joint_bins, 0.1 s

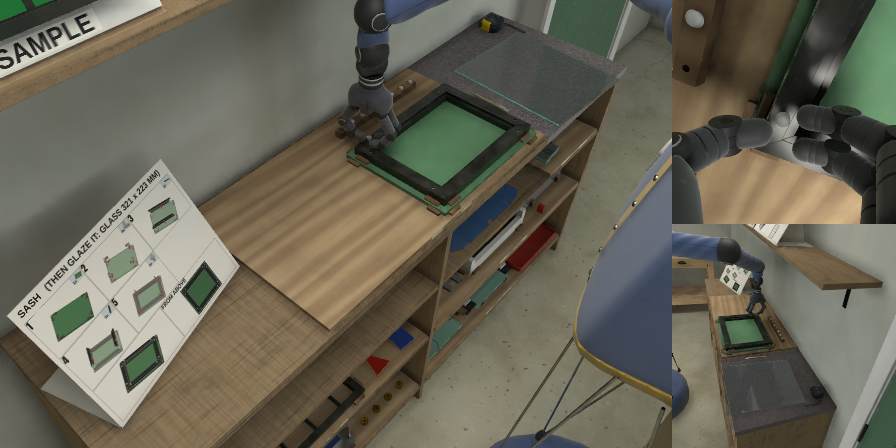R joints 93 42 -115 92 -67 0 -50, 800 -316 55, 0 0 -100, -98 -18 0, 17, tips 0 -21 159, 15 20 160, -15 18 160. Torso joints 826. Base. Camera 162 823 1124, 37 -58 -73, -84 -54 0

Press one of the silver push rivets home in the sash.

128 128 128 128 128 128 128 31 128 128 128 128 128 128 128 128 128 128 128 128 128
